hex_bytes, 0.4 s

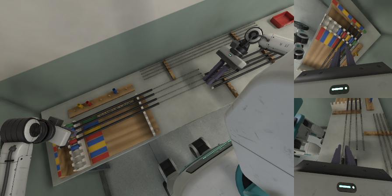R 251 708 375, -58 70 -41, -39 21 90, 17. L -363 607 109, -9 98 16, -92 -15 36, 19. Base. Camera 775, -7 92 38, 100 8 0

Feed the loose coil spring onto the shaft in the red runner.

7FA8007F9800800800DEC7EB7FF7E98147AB7B7D97800800800
